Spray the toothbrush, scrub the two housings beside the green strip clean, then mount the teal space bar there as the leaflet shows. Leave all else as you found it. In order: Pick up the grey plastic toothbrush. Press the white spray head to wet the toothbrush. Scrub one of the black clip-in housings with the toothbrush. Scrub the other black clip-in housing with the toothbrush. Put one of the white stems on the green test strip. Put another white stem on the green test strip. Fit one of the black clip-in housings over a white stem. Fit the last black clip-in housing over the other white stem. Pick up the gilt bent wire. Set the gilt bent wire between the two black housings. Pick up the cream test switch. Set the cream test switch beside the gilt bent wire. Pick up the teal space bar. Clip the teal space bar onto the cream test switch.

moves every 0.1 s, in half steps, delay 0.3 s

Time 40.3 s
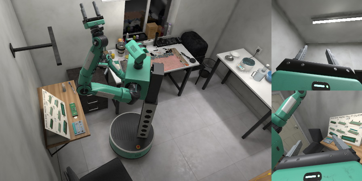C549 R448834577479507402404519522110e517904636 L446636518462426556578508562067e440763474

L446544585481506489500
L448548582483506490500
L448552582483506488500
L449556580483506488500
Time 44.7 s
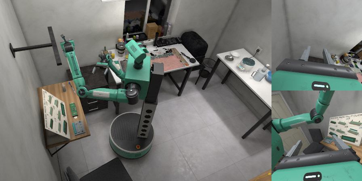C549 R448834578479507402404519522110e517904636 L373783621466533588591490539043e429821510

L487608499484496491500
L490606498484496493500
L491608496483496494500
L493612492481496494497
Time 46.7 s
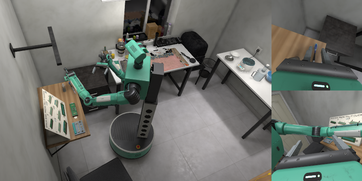C549 R448834578479507402404519522110e516904636 L364899611469582548584500554032e441854511

hold
L501500498
hold
hold
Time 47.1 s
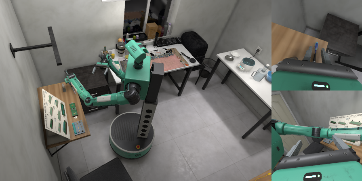C549 R448834578479507402404519522110e516904636 L365904611469582548584500554032e442856512

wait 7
L502506501
L501518503
L500528504
L498534505499502502495
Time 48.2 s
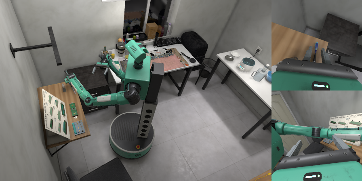C549 R448834578479507402404519522110e516904636 L364904611469582548584500554032e442856512

L498530504
L502522501500500500497
L501516498
L503510499
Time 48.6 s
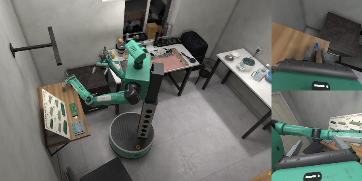C549 R448834578479507402404519522110e516904636 L364910612469582548584500554027e443857516

L503504499
hold
hold
L503496497500500500476
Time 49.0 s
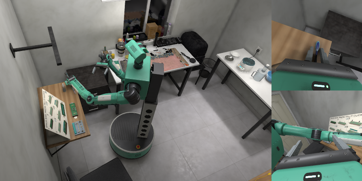C549 R448834578479507402404519522110e516904636 L364915612469582548584500554024e444858518

hold
hold
hold
hold
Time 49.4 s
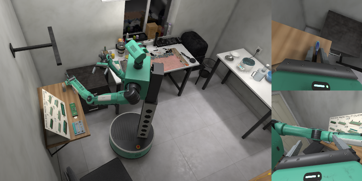C549 R448834578479507402404519522110e516904636 L364915612469582548584500554023e444858518

hold
R488508503504502500495 L501490498
R467520509509504500481 L502478496
R440536517514508498500 L507460490499504506500
R419548525519512497485 L513450475497508512500
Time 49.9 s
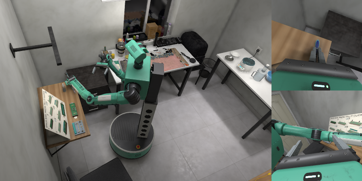C549 R448835578479507402404519522107e516904636 L364915612469582548584500554007e444858518

R406556528521514496500e461484522 L520452456495510520500
R404556529521514496486e459482519 L525456445493514525500
R404556529523514497500e457480522 L529458441489516528500
R405558531523514497486e455478521 L529458441489516528500e496496412
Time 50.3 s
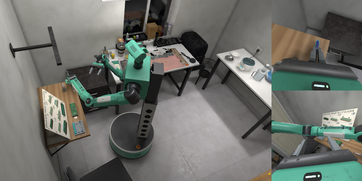C549 R433843583473519405406517530076e512902641 L365906609466581548586506551007e443858511

R405558531523514497500e454478519 L531460442489516528500
R404558533524514495485e453476516 L527460444488516527500
R404556533524514495500e452474513 L519470458491512520500
R404556533523514497486e451472511 L512480473494506513500
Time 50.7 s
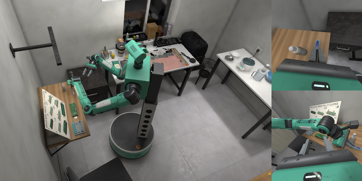C549 R412856589466534413410514541048e503898645 L371898596455576547587528540007e442860492

R403556535523516497500e451472506 L508490488497502507500
R405554536523516497489e448470503
R407552535523514497500e447468500 L503498499
R411552532523512497494e449468497
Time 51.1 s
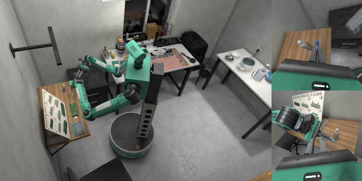C549 R391869596459550423415509551019e493892648 L375892588448572546585542531007e443858479

R432538524518510499500
R458524514511508500500
R481510507
hold
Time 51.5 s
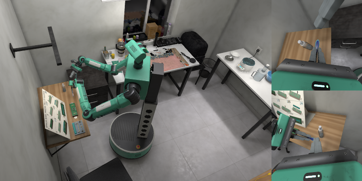C549 R371881603454562436420502560000e482885649 L375893588448572545585542531007e443858479

hold
R501496498 L501498498
hold
hold
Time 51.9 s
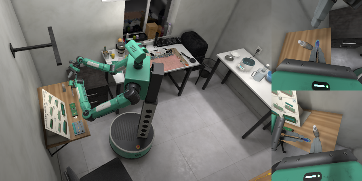C549 R367883605453564439421500562000e479883648 L375892588448572545585542531007e443858479

R503496497
R503494497
R503496497
hold
hold
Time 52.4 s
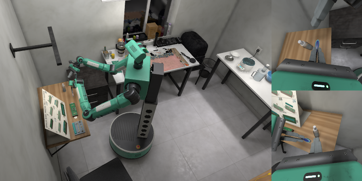C549 R367883604452564439421500562000e479883648 L375892588448572545585542531007e443858479

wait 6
R496498489504498495500 L508506501498500504500
R488500477510498493500 L512514503496498509500
R477500463516494490500 L507516499492496518500
R469502451519492487500 L499508493489494524500
R465500447522492486500 L483488488491494525500
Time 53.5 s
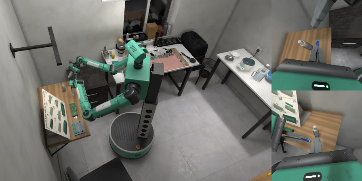C549 R366883603454565440421500561000e478883648 L375893589447572545585543531007e443859479

R465502447524492485500 L471472482493496521500
R466502449524492485500e434438446 L471468482493496515500
R470504454519492487500 L477476487496496509500
R485508471512494492500 L490486493
